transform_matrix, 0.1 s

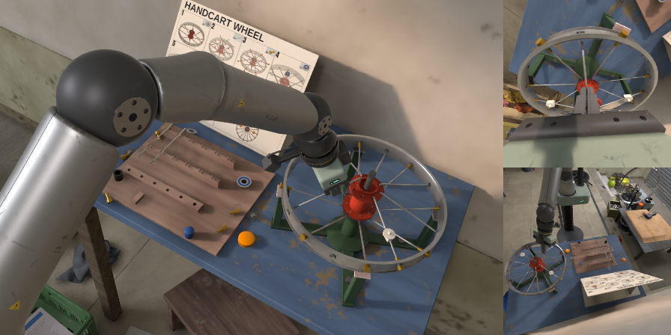R 675 -236 182, 29 -29 -91, 70 71 0, 1. Camera 37 -334 916, 61 26 -75, 48 -87 9
matrix: -0.649 0.703 0.292 0.675 0.641 0.711 -0.289 -0.236 -0.411 -0.001 -0.912 0.182; gripper: 0.001

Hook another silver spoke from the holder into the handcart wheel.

matrix: -0.649 0.702 0.293 0.675 0.639 0.712 -0.290 -0.237 -0.412 -0.001 -0.911 0.177; gripper: 0.000
